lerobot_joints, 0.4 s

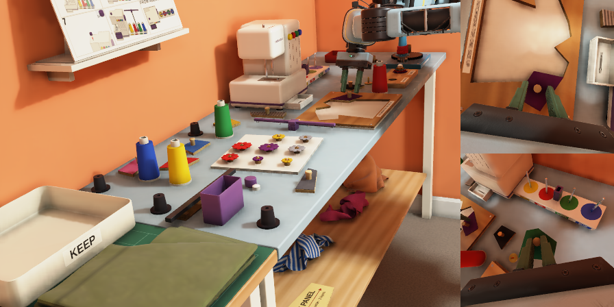R joints 102 66 -73 108 -99 55 5, 583 -284 124, 51 38 -77, 60 -80 0, 14. L joints 116 0 -99 74 -102 102 153, 531 23 43, 9 40 -91, 98 -19 1, 36. Torso joints 376. Base. Camera 121 1890 551, 40 -85 -35, -92 -39 -10
{"right_j1.pos": 102.3, "right_j2.pos": 65.7, "right_j3.pos": -72.7, "right_j4.pos": 108.4, "right_j5.pos": -99.4, "right_j6.pos": 54.7, "right_j7.pos": 5.2, "right_grip.pos": 13, "left_j1.pos": 116.3, "left_j2.pos": 0.3, "left_j3.pos": -99.3, "left_j4.pos": 74.2, "left_j5.pos": -101.5, "left_j6.pos": 101.5, "left_j7.pos": 153.1, "left_grip.pos": 33, "t1.pos": 376.3, "forward.pos": 0.0, "left.pos": 0.0, "turn_left.pos": 0.0}

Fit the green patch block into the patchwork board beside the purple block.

{"right_j1.pos": 103.5, "right_j2.pos": 53.3, "right_j3.pos": -73.2, "right_j4.pos": 106.6, "right_j5.pos": -96.4, "right_j6.pos": 57.3, "right_j7.pos": -2.6, "right_grip.pos": 0, "left_j1.pos": 126.8, "left_j2.pos": 7.5, "left_j3.pos": -102.3, "left_j4.pos": 85.1, "left_j5.pos": -95.4, "left_j6.pos": 101.1, "left_j7.pos": 148.5, "left_grip.pos": 33, "t1.pos": 375.3, "forward.pos": 0.0, "left.pos": 0.0, "turn_left.pos": 0.0}
